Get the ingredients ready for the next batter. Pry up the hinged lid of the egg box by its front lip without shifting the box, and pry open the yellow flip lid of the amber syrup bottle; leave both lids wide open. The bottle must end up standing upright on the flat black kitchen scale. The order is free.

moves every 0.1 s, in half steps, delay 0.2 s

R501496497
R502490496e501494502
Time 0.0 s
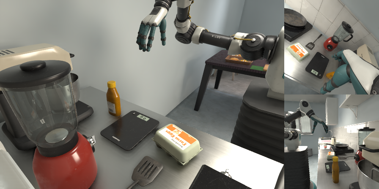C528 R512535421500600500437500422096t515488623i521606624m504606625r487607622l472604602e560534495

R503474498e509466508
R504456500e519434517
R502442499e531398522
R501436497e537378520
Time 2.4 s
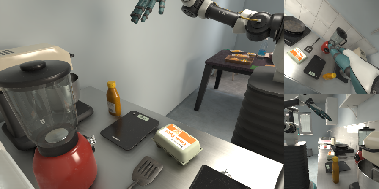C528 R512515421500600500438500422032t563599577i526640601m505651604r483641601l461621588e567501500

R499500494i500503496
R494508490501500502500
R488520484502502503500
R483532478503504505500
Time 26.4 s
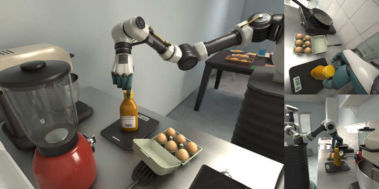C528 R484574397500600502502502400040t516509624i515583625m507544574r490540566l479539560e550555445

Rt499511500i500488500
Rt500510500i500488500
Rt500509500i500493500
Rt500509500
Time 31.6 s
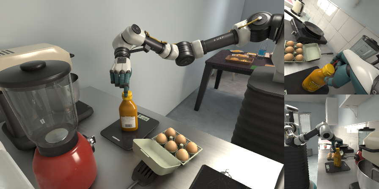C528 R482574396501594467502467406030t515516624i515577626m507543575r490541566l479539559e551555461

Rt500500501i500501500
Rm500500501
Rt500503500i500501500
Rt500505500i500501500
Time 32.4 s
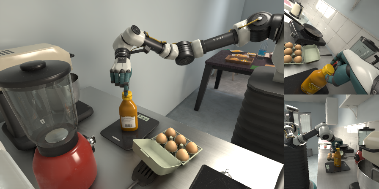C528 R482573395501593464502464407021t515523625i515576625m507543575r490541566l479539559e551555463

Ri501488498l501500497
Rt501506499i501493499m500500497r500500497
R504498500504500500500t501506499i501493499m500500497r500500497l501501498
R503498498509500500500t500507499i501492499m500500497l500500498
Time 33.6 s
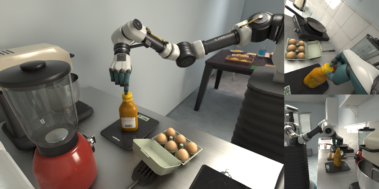C528 R482571395499598482502482402002t515535622i516562623m507544564r490542557l478541552e550554454

R505500493527500510500t500498501i499503502
Rt499494501i499504502m500500501l501500501
Rt499493502i499506502m500500502r500500502l501499502
Rt500490502i499510503m499500507r500499506l500498505
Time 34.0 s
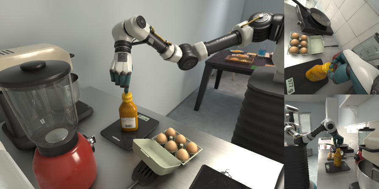C528 R482571394494600499502500400001t516536622i516558623m507545563r490542557l478542552e549554444

Ri499511503m500499506l500498504
Rt500495501i499511503
Ri499509501m500500502r500500502l500500502
Ri499506501m500500502r500500502
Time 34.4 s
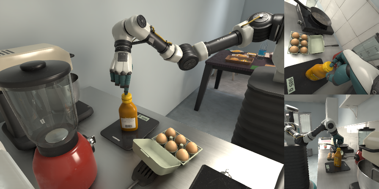C528 R482570394493600499502500400013t515527624i515566625m506544569r490541562l478540556e549554444

Rl500500502
R505500501502500503500t500489500i500514500m500500502r500500502
R511490503502502508500t500483500i501521498m500500502l501500501
R514484501501502518500i501520498m500500502r500499501l501500501
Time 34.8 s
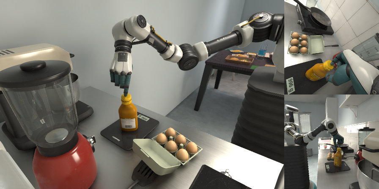C528 R482570394493600499502499400018t515525625i514573626m507543571r490541564l478540558e549554444

R518486499501500530500i500505499m500500502r500499501
R521496500500498537500i500495501
R521502500498500540500
R520502498498500540500i500495501
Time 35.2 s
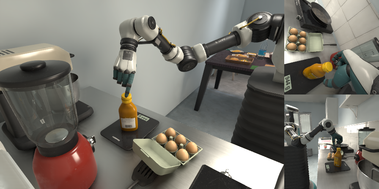C528 R484569394479598500502501400043t515509625i515592625m507544574r490540566l479540559e551558450

R520502498499500542500i500498500
R517504497499500542500
R517504497499498542500
R517504497498498540500
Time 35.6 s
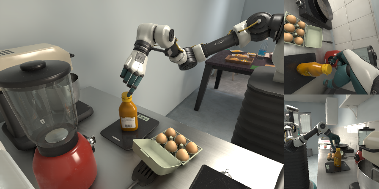C528 R486570394452588500501500400041t515508625i515585626m507544574r490540566l479540559e556563466

R517504497498500540500
R516506496498500540500
R514506497500500541500
R514506497500500537500
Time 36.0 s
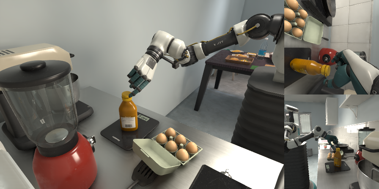C528 R488570394429570498502500400041t515508625i515585626m507544574r490540566l479540559e561563479

R511504496499500531500
R508502498500498521500
R503500498
hold
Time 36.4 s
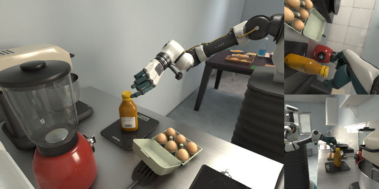C528 R490571393415552498502500400041t515508625i515585626m507544574r490540566l479540559e566568483

hold
hold
hold
hold
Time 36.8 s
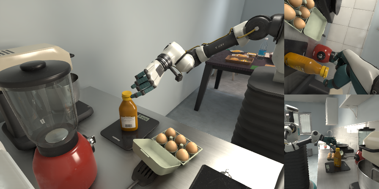C528 R490571393413550498503500400041t515508625i515585626m507544574r490540566l479540559e567569484

R500498496
hold
hold
hold
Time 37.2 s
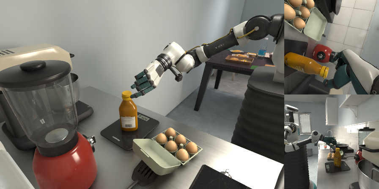C528 R489571393413550498503500400041t515508625i515585626m507544574r490540566l479540559e567570483

hold
hold
R496506500t500504500i500496500
R488518502
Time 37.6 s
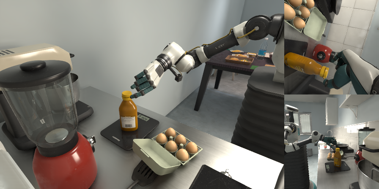C528 R489571393413550498503500400041t515508625i515585626m507544574r490540566l479540559e567570482

R481522504i500496500
R483518503
R483512503t500506500i500493500m500500498r500500498l500500499
R487508501t501500500i500498500m499500500r499500500l500499500
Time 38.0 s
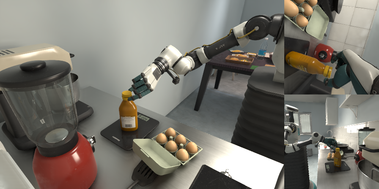C528 R486576394414550498503500400035t515512624i515581626m507544574r490540566l479540559e568572482

R492502498t500505499i500494499m500500499r500500499
Rt500499500i500502500m500500501r500500501l500500501
hold
Rt500504500i500496500
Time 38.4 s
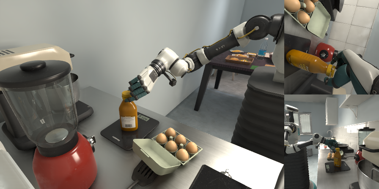C528 R484577394414550498503500400029t515515624i515576625m506544573r490540565l479539559e568573480

Rt500505500i500495500
Rt500505500i500495500
Rt500504500i500497500
Rt500501500
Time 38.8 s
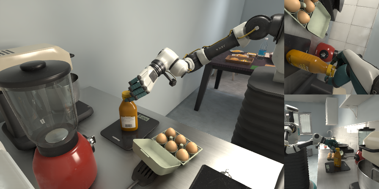C528 R484577394413550498503500400025t515519624i515574625m506544574r490540566l479539560e568573480

Rt500506499i500493499m500500499r500500499l500500499
Rt500502500i500497500m499500500r499500500l501500500
Rt500506499i500494499m500500499r500500499l500500499
Rt500510498i501490498m500500497r500500497l500500497
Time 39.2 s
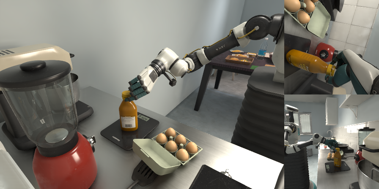C528 R484577394413550498503500400020t515522624i515570625m506543574r490540566l478539559e568573480

Ri501490498l501500497
Rt500507499i501493499m500500497r500500497
Rt501504500i500496500m500500497r500500497l501501498
Rt501503500i500498500m500500497l500500498
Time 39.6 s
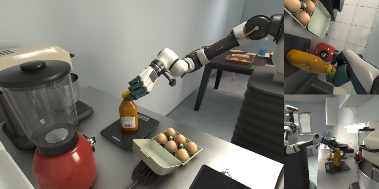C528 R484577394414550498503500400014t514525623i516566625m506543571r490540563l479539557e568573480

Rt501503500r500501498l500501498
hold
Rt501503500i500498500m500500501r500501501l500500501
Rt501503500m500500502r500500502l500499502
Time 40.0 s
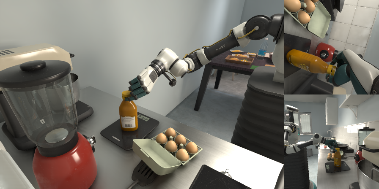C528 R484577394414550498503501400016t514524624i516566625m506543568r490540560l479540554e568573480

Rm500500503r500500503
R502494499m500500503l500500502
hold
Rm500500502r500500501
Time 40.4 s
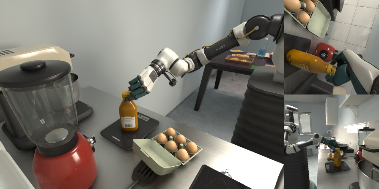C528 R484577394413550498503500400016t514524625i516567626m506543570r490541562l479539556e568573480

Ri499497499l501500501
R504494500r500500501
hold
R503494498
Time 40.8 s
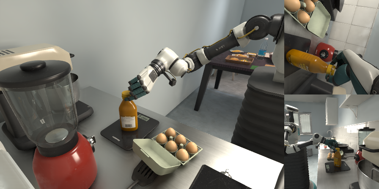C528 R484577394414550498503501400016t514524625i516567626m506543572r490541564l479540558e568573480

hold
hold
R503494498507502500500m500500501
R502492496514502501500
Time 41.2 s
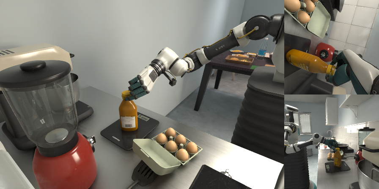C528 R484577394414550498503501400017t514523625i515568626m506543572r490541564l479540558e568573481

R502492496519500501500
R502492496519500501500l500500501
R502492496519500501500
R502492496521500500500
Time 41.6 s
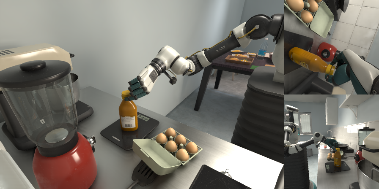C528 R484576394413550504502512401017t516523625i515568626m507543573r490541564l479540558e568576474

R504492495522500501500r500500501
R504492495519500501500
R504492495512500500500
R503494498
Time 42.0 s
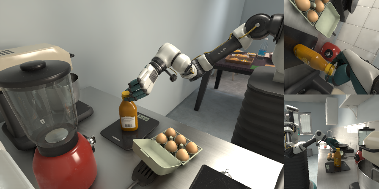C528 R484576394413548511502526403020t514521625i515570626m507543573r490541565l479540559e568580464

hold
hold
hold
hold
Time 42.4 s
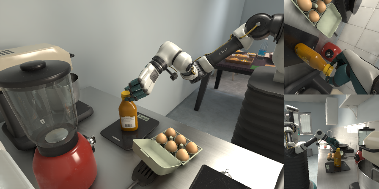C528 R484575393413548512502528404023t512519625i514571626m507543573r490541565l479540559e568581463

hold
hold
hold
Rt504503500i500501500
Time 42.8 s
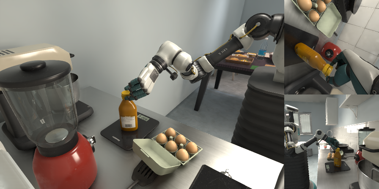C528 R484574394413548512502528404020t510520625i515568626m507543573r490541565l479540559e568580463

Rt504498500i500507500m500500501
Rt504494500i500511500r500499501l500499501
Rt505494500i500510500
Rt506495500
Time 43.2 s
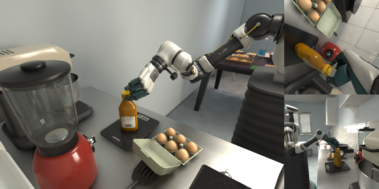C528 R484574394413548512502528404023t510519625i515571626m507543574r490541565l479540559e568580463

Rt506497500
Rt506499500
R503502501497500499500t506501500
R499504503484500500500
